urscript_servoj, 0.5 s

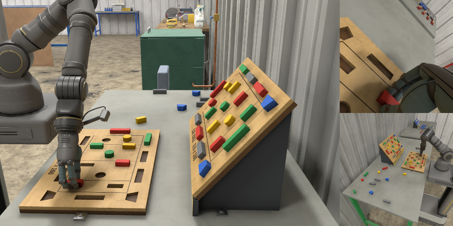R joints -17 48 -62 127 61 13 6, 314 -300 32, 3 6 -100, -3 -100 -6, 16, tips 13 21 104, 18 49 105, 3 50 105. Torso joints 592. Base. Camera 564 -933 433, -4 94 -34, 100 4 -1
servoj([-0.2983, 0.8330, -1.0822, 2.2233, 1.0726, 0.2334, 0.0976])
rq_move(205)
set_thumb([0.013, 0.021, 0.104])
set_index([0.018, 0.049, 0.105])
set_middle([0.003, 0.050, 0.105])
set_torso([0.592])
set_base([0.000, 0.000, 0.0000])

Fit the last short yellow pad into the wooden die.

servoj([-0.7204, 0.8430, -1.3537, 2.3565, 0.9760, 0.3571, 0.2356])
rq_move(141)
set_thumb([0.012, 0.014, 0.104])
set_index([0.018, 0.063, 0.105])
set_middle([0.003, 0.063, 0.105])
set_base([0.000, 0.000, 0.0002])
